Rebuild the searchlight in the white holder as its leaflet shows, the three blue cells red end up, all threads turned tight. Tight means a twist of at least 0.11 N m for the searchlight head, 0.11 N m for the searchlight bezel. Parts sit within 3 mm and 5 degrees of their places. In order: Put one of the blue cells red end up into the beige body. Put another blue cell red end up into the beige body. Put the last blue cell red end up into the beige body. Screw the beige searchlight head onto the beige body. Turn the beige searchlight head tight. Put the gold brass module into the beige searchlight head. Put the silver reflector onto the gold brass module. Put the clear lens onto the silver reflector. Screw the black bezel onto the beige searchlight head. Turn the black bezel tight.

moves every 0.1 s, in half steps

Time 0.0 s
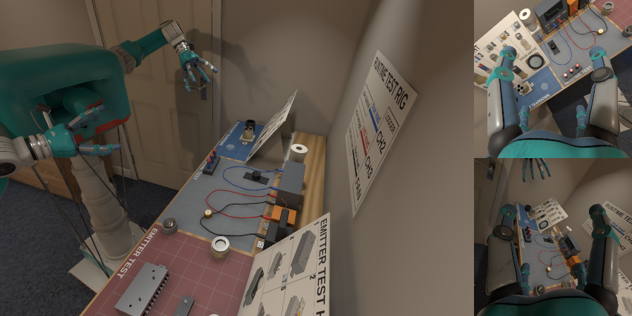C535 R416581390571507570568517429126t500427623i572500623m500572623r428500623e328630348 L471574490555573459470472409126t500573623i573500623m500427623r427500623e421544582

R498498500 L498498500
B505500500
B517500500
B532500500
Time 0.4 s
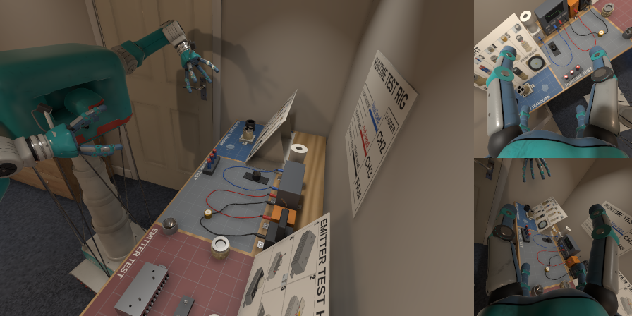C535 R419581388571507570568516429126t500427623i572500623m500572623r428500623e331630347 L474574489556572459470472409126t500573623i573500623m500427623r427500623e424544580

B544500500
B551500500
R502498500 L502498500 B553500500
B549500500
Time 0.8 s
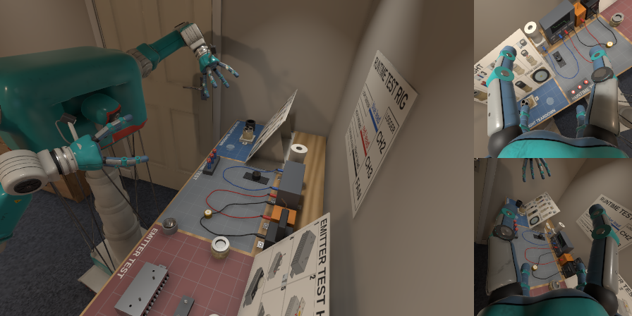C535 R439581377571507570568517429126t500427623i572500623m500572623r428500623e349630337 L494575477555573459470472409126t500573623i573500623m500427623r427500623e442544570

B540500500
B526500500
hold
hold
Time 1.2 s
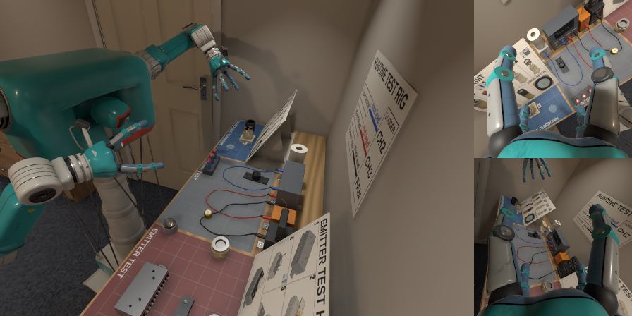C535 R447582372571507570568517429126t500427623i572500623m500572623r428500623e359630331 L502575473555573459470472409126t500573623i573500623m500427623r427500623e452544564

hold
hold
hold
hold
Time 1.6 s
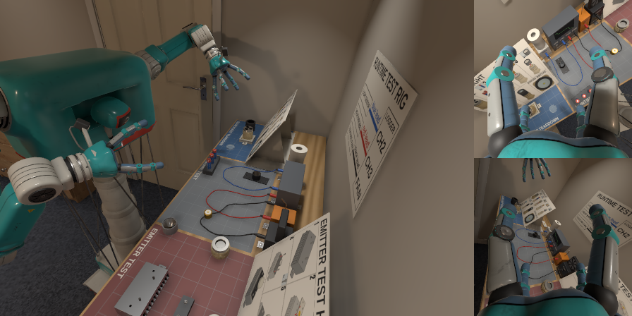C535 R447581372571507570568517429126t500427623i572500623m500572623r428500623e359630331 L502575473555573459470472409126t500573623i573500623m500427623r427500623e452544564

hold
hold
hold
hold
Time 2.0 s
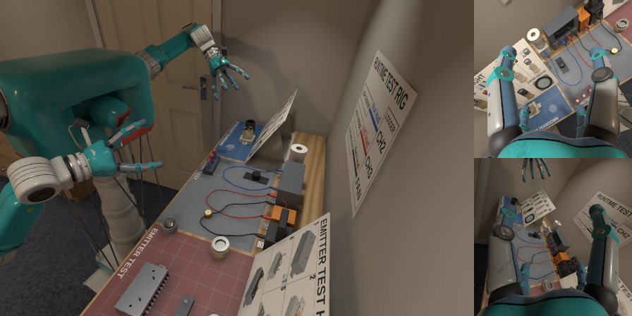C535 R447581373571507570568517429126t500427623i572500623m500572623r428500623e359630331 L502575473555573459470472409126t500573623i573500623m500427623r427500623e452544564

hold
R500498498498500500500
R503502494496502501500e492490483
R504506487494504503500e484480470
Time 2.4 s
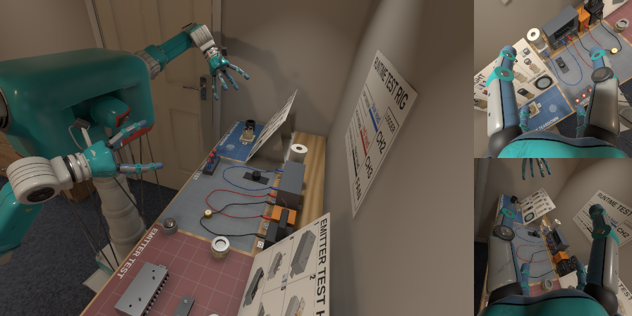C535 R447582372572509569567516428126t500427623i572500623m500572623r428500623e359629330 L502575473555573459470472409126t500573623i573500623m500427623r427500623e452544564

R505508479490506503500e479470458
R507510473488508503500e475460449
R510514466486510504500e468450441
R509514459484512504500e464440438
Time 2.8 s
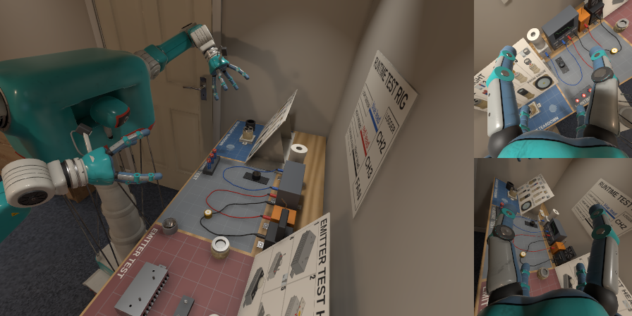C535 R449585366575516564563512423126t500427623i572500623m500572623r428500623e353621319 L502575473555573459470472409126t500573623i573500623m500427623r427500623e452544564

R508514451482514502500e462432440
R507512445480514503500e460424443
R505510441480516503500e459418447
R502506439482516502500e460416455
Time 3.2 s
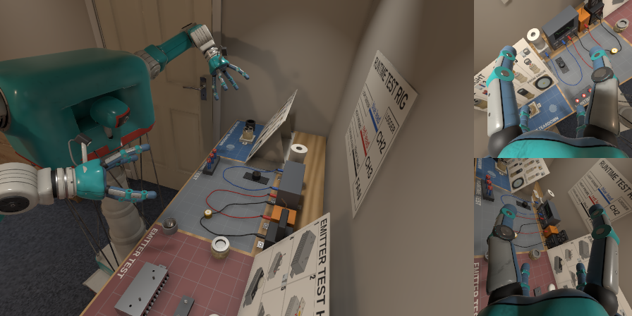C535 R451589353582527551553501415126t500427623i572500623m500572623r428500623e344605307 L502575473555573459470472409126t500573623i573500623m500427623r427500623e452544564

R500504437484516502500e461420465
R498500440484514502500e462420471
R495498446484512502500e469430480
R496494454486512500500e472442485
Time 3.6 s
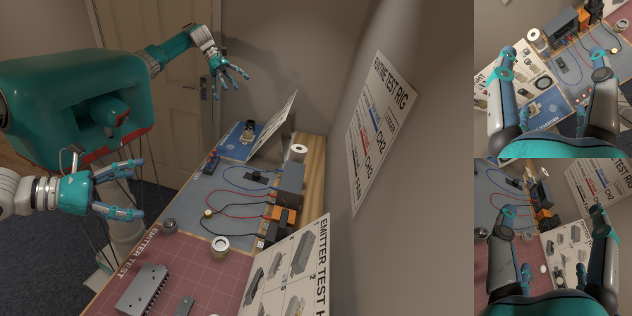C535 R450589340586533539544492411126t500427623i572500623m500572623r428500623e337588300 L502574473555573459470472409126t500573623i573500623m500427623r427500623e452544564

R495494464490510499500e483456492
R497494478e489472495
R497496490498502500500
hold
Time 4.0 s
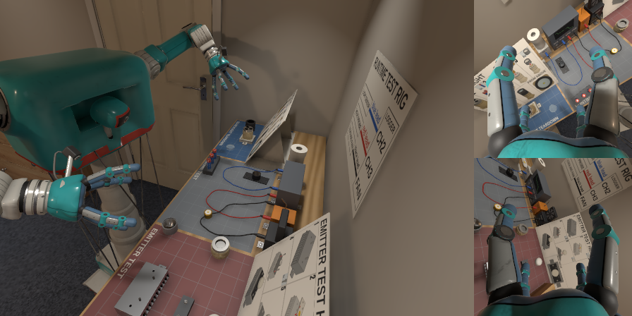C535 R450589336587534535541488409126t500427623i572500623m500572623r428500623e334581299 L502574473555573459470472409126t500573623i573500623m500427623r427500623e452544564

hold
R500498500
hold
E509507
E531526
E558549
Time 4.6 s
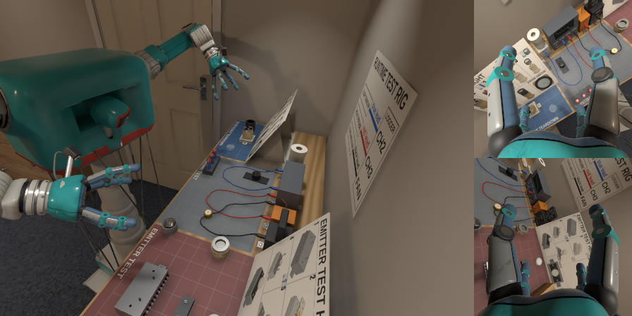C535 R450589336587534535541488409126t500427623i572500623m500572623r428500623e334581299 L502574473555573459470472409126t500573623i573500623m500427623r427500623e452544564

E573562
E566556
hold
hold
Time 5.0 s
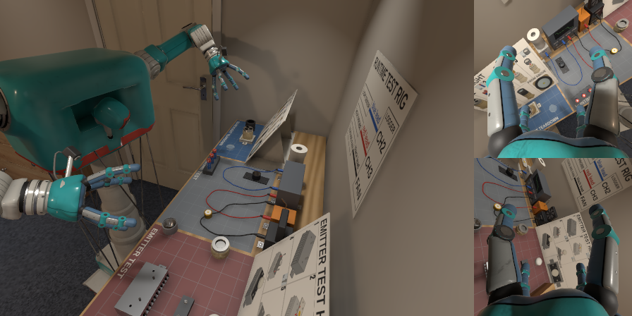C535 R450589336587534535541488409126t500427623i572500623m500572623r428500623e334581299 L502574473555573459470472409126t500573623i573500623m500427623r427500623e452544564

hold
hold
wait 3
Li501500500r499500500
Li506500497r494500497
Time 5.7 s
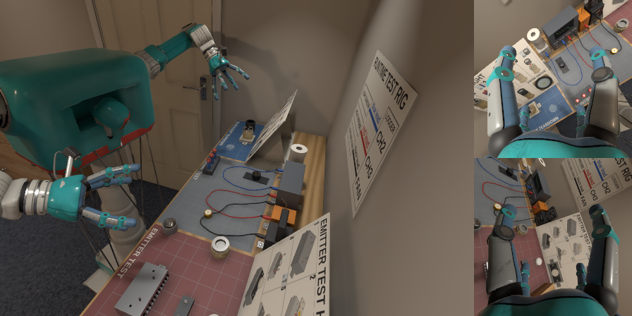C535 R450589336587534535541488409126t500427623i572500623m500572623r428500623e334581299 L502574473555573459470472409126t500573623i574500623m500427623r426500623e452544564

Li512500494r488500494
Li515500492r485500492
Li515500491r485500491
Li511500492r489500492
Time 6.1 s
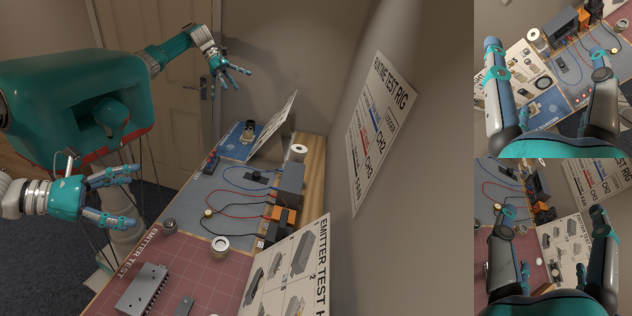C535 R450589336587534535541488409126t500427623i572500623m500572623r428500623e334581299 L502574473555573459470472409126t500573623i589500614m500427623r411500614e452544564

Li506500495r494500495
Li503500497r497500497
Li503500497r497500497
L500506500502498502500t500493500i505500495m500507500r495500495
L500524498505492507500t500488500m500512500
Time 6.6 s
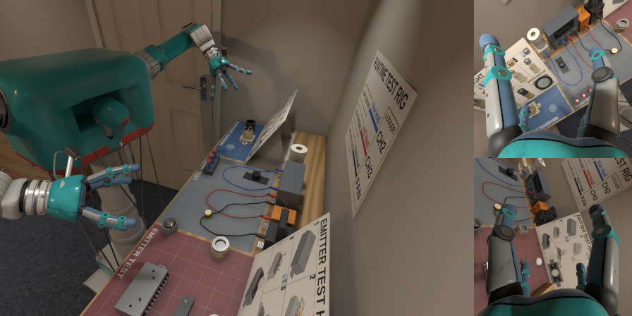C535 R450589336587534535541488409126t500427623i572500623m500572623r428500623e334581299 L502575473555573460471472409126t500571623i591500613m500429623r409500613e452544564

L499546496509484514500t500488500m500512500
L497566493512478519500t500491500m500511500
L497578493513476523500t500493500m500511500
L493582494513474525500m500511500
